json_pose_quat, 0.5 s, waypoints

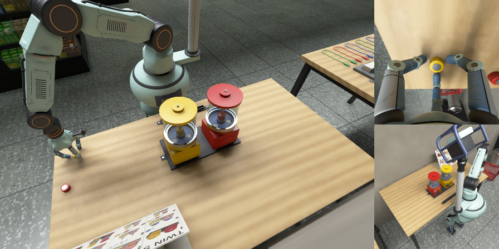R 178 -501 19, 0 0 -100, 86 -51 0, 45, tips 0 -31 147, 26 15 146, -26 15 147. Base. Camera 793 -185 718, -61 24 -76, 39 92 -3
{"arm": {"position": [0.178, -0.501, 0.019], "rotation": [0.001, -0.868, -0.496, -0.002], "gripper": 0.045, "thumb": [0.000, -0.031, 0.147], "index": [0.026, 0.015, 0.146], "middle": [-0.026, 0.015, 0.147]}, "base": [0.000, 0.000, 0.000]}

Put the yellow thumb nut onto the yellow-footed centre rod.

{"arm": {"position": [0.178, -0.501, 0.018], "rotation": [0.000, -0.869, -0.495, -0.002], "gripper": 0.014, "thumb": [0.000, -0.021, 0.146], "index": [0.015, 0.008, 0.147], "middle": [-0.015, 0.009, 0.147]}}
